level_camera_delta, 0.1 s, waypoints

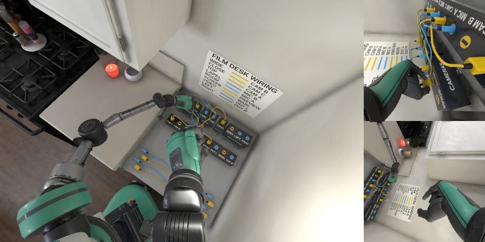R 77 431 108, 62 67 41, -55 0 84, 16, tips 15 25 124, 15 68 125, 7 44 74, -10 40 66, -21 39 59. L 123 939 483, 38 67 64, -90 9 43, 8, tips 13 -30 124, 16 -64 126, 6 -43 69, -10 -40 62, -21 -40 56. Base. Camera 1028, 8 93 36, 100 -8 0

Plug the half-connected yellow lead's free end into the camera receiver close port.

R500500500500502500501t500500500i500500500m500499499r500500500l499500500 L503485501503511507507t503504500i499496499m500499504r500500503l500500503
